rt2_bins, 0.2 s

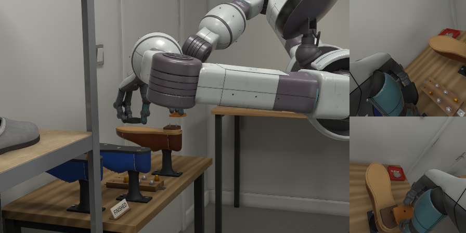R 582 -352 250, 1 0 -100, 51 -86 0, 38, tips 21 28 153, 30 83 155, 5 90 154. L 698 -105 261, 0 0 -100, -83 56 0, 48, tips 22 -23 153, 30 -91 155, 6 -92 154. Base. Camera 411 1650 567, 9 -98 -17, -100 -9 -1

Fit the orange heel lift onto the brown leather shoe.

0 139 133 122 128 128 128 206 128 128 128 128 128 128 128 128 128 128 128 128 128 128 128 184 128 128 128 128 128 128 128 128 128 128 128 128
